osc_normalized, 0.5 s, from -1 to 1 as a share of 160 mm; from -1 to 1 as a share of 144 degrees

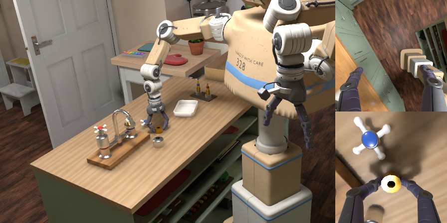R 262 -526 18, 0 0 -100, -99 13 0, 35, tips 0 -26 145, 0 26 146. L 366 455 483, 2 0 -100, 0 -100 0, 126, tips 0 75 146, 0 -74 147. Base. Camera 1002 1103 1015, -39 -80 -45, -87 49 -10

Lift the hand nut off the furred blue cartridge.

[0.003, 0.001, -0.001, 0.000, 0.001, -0.001, 0.33, 0.000, -0.192, 0.065, 0.000, 0.275, 0.120, 0.000, 0.002, -0.001, 0.000, 0.000, 0.000, -1.00, 0.000, 0.000, 0.000, 0.000, 0.000, 0.000, 0.000, 0.000, 0.000]
